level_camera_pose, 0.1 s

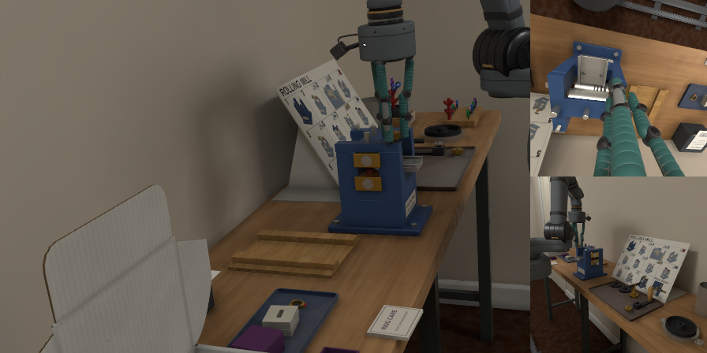R 203 309 1257, 0 100 0, 50 0 -87, 26. Base. Camera 511, -3 28 96, 99 12 0
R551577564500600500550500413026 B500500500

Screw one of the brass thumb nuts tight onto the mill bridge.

R550577564500600500548500412017
